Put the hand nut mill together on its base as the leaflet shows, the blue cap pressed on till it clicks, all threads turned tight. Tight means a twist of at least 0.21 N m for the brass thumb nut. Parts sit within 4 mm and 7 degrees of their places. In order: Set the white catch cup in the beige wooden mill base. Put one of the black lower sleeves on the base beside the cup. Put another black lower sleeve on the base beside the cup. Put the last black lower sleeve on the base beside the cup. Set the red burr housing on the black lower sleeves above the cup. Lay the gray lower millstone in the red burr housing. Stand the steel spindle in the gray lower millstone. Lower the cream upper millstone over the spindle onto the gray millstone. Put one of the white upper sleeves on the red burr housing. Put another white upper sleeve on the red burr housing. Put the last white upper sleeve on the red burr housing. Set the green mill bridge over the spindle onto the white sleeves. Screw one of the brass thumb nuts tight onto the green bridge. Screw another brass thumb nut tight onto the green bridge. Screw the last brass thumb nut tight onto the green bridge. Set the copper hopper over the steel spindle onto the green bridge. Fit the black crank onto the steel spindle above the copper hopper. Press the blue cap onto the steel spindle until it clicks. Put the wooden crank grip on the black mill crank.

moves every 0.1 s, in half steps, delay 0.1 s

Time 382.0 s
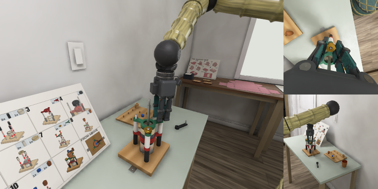C520 R523559366500600500521500402024e581437449

R502500498500602500500
R502500498500600498500e497488492
R502500498500574498500
R502500498500548500500
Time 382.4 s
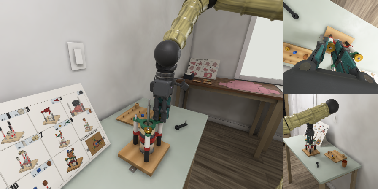C520 R523559366500600500450500413024e581435447

R502500498500536500500
R502500498500534500500e500500500
R502500498500534500500
R502500498500536500500
